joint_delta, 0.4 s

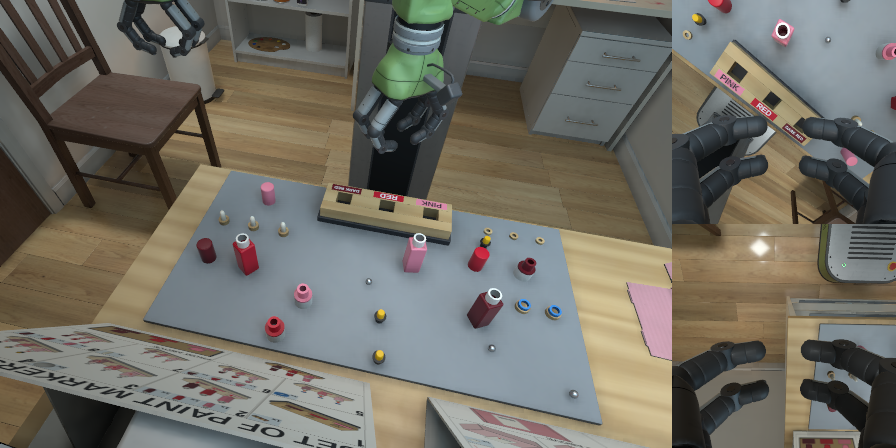R joints 49 -44 93 69 108 162 -34, 291 -441 986, 0 0 -100, -5 100 0, 26, tips 18 -21 131, 18 21 130, -18 21 130, -18 -21 130. L joints -32 -24 83 54 118 150 -81, 411 -7 962, -1 0 -100, 64 -77 -1, 26, tips 18 21 130, 18 -21 130, -18 -21 130, -18 21 131. Torso joints 749. Base. Camera 913 -11 1326, -65 -11 -76, -21 98 4

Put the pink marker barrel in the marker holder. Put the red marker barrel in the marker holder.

R500500500500500500500501t500500500i500500500m500500500r500500500 L506504492508500503522501t500500500i500500500m500500500r500500500 B500500500
